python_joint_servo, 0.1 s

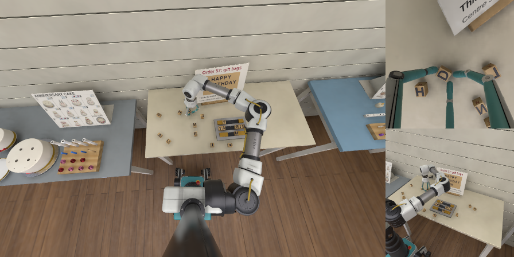R joints 102 20 -100 80 -84 80 26, 593 23 22, 6 4 -100, -83 -55 -7, 33, tips 0 -38 200, 13 8 200, -13 8 199. Torso joints 282. Base. Camera 116 -4 921, 36 1 -93, 1 -100 0
arm.servo_j([1.787, 0.356, -1.742, 1.401, -1.474, 1.401, 0.446])
arm.gripper.move(0.033)
arm.move_thumb(0.000, -0.038, 0.200)
arm.move_index(0.013, 0.008, 0.200)
arm.move_middle(-0.013, 0.008, 0.199)
torso.move(0.282)
base.move(0.000, 0.000, 0.000)

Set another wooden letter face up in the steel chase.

arm.gripper.move(0.027)
arm.move_thumb(0.000, -0.033, 0.200)
arm.move_index(0.011, 0.007, 0.201)
arm.move_middle(-0.011, 0.007, 0.200)
